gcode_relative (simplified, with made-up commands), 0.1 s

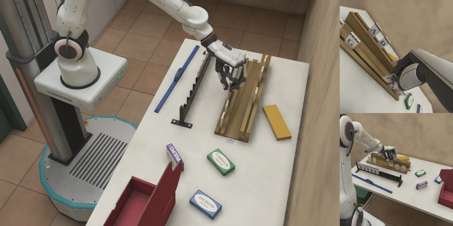R 668 167 109, 17 -31 -94, 97 22 11, 2, tips 21 54 176, 33 77 178, 9 76 178, -14 58 82, -30 59 74. Base. Camera 934 -836 1118, -31 58 -75, 89 45 -2

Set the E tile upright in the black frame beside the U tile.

G91 G1 X-20.8 Y1.0 Z10.3 A-0.5 B0.1 C-0.8 S0.0
M100 (ring) -0.1 1.6 -1.0
